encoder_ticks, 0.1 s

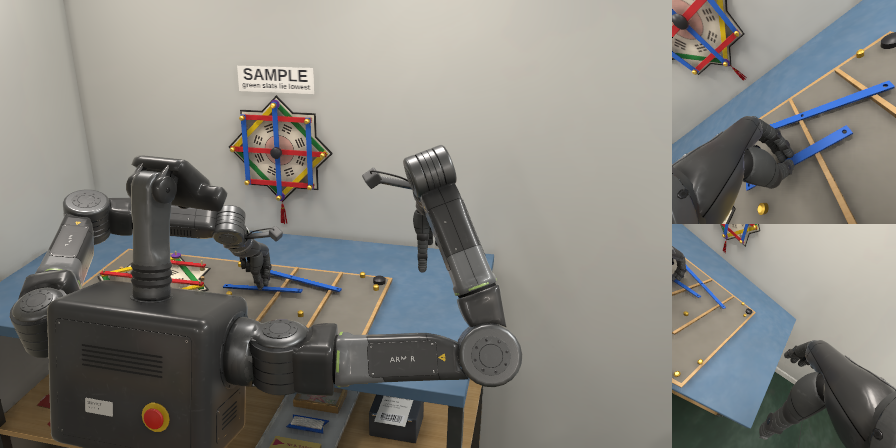R joints 103 80 -28 112 -86 115 -150, 365 -413 277, 0 0 -100, 100 0 0, 96, tips 15 -12 123, 21 106 124, 4 106 125, -13 107 122, -28 104 102. L joints 117 22 -104 94 67 -69 83, 607 33 33, -2 -6 -100, -100 -5 2, 1, tips 16 -40 123, 23 -55 124, 6 -57 125, -9 -40 63, -21 -39 57. Torso joints 140. Base. Camera -836 -599 853, 88 27 -39, 28 -96 -3
3216,2962,1734,3328,1072,3361,339,96,15,-12,123,21,106,124,4,106,125,-13,107,122,-28,104,102,3381,2301,868,3118,2807,1259,2990,1,16,-40,123,23,-55,124,6,-57,125,-9,-40,63,-21,-39,57,140,0,0,2048

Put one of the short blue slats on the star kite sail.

3217,2961,1734,3327,1071,3361,339,96,15,-12,123,21,106,124,4,106,125,-13,107,122,-28,104,102,3381,2300,868,3116,2809,1258,2989,0,16,-43,122,23,-54,124,6,-54,124,-10,-41,61,-21,-39,56,139,0,0,2048
